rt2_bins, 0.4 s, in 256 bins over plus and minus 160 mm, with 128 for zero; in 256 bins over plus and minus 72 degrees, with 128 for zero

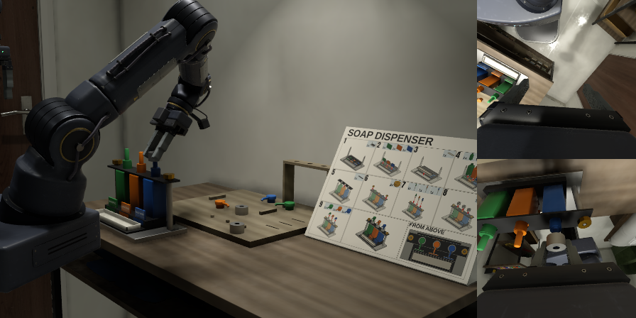R 418 -185 977, -50 29 -82, -49 -87 -1, 34. L 311 230 1123, 0 0 -100, 0 100 0, 110. Base. Camera -790 -903 1192, 92 37 -16, 37 -93 0

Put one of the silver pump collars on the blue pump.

0 128 128 121 127 128 128 184 128 128 128 128 128 128 0 128 128 128
